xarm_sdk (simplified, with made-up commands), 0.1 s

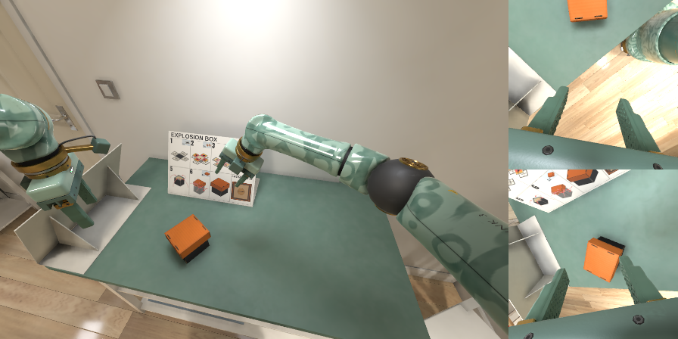R 563 74 1110, 17 47 -87, -29 -82 -50, 64. L 383 360 1182, -1 0 -100, -90 -43 1, 60. Base. Camera 110 -1 1537, 75 -1 -66, -1 -100 0
right.set_servo_cartesian([562.9, 74.1, 1110.3, -150.0, -0.3, -19.9])
right.set_gripper_position(492)
left.set_servo_cartesian([383.1, 360.1, 1181.6, 179.6, -0.1, -64.3])
left.set_gripper_position(467)
base.move(0.0, 0.0, 0.0)

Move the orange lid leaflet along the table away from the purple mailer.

right.set_servo_cartesian([563.1, 74.2, 1110.4, -150.1, -0.3, -19.9])
left.set_servo_cartesian([383.2, 360.1, 1181.7, 179.6, -0.1, -64.3])
base.move(6.1, 43.3, 0.9)
